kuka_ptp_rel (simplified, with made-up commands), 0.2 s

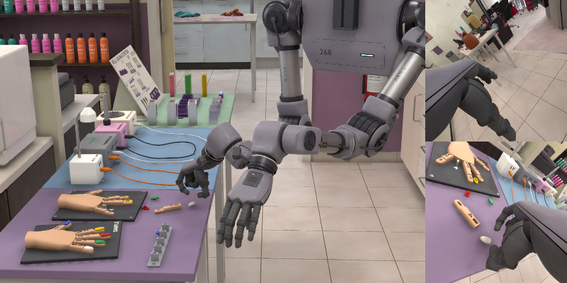R joints -5 -7 102 -45 -99 91, 348 -342 29, 1 -1 -100, -14 -99 1, 16, tips 15 25 109, 23 68 110, 5 44 74, -11 40 66, -27 38 59. L joints 33 -17 73 159 63 -168, 675 18 139, 14 -4 -99, -99 -11 -13, 96, tips 15 12 123, 26 -105 124, 5 -106 125, -16 -106 122, -40 -102 103. Torso joints 498. Base. Camera 1730 704 739, -78 -55 -30, -57 82 -2

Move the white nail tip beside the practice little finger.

R: PTP_REL {A1 -0.38, A2 -0.43, A3 -0.43, A4 -0.30, A5 0.66, A6 0.49}
R: GRIP(14.6)
R: SET_index({index_x -0.2, index_y -1.2, index_z -0.1})
L: PTP_REL {A1 -0.07, A2 0.08, A3 0.13, A4 0.08, A5 0.05, A6 -0.08}
